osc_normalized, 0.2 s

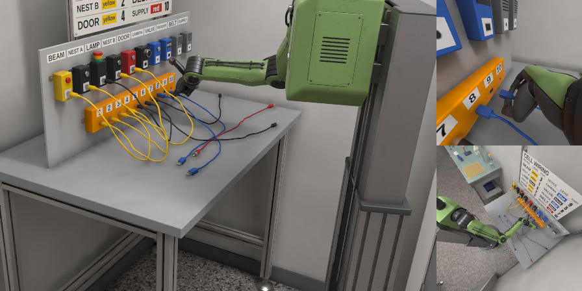R 486 -629 72, 53 -18 -83, -26 -96 5, 4, tips 19 33 107, 19 60 108, 7 45 62, -10 43 55. Base. Camera 200 1167 676, 6 -92 -40, -99 -9 6

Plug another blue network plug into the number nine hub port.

[0.000, 0.000, 0.000, 0.002, 0.009, 0.000, 1.00, 0.000, 0.000, 0.000, 0.000, 0.000, 0.000, 0.000, 0.000, 0.000, 0.000, 0.000, 0.000, 0.000, 0.000, 0.000]
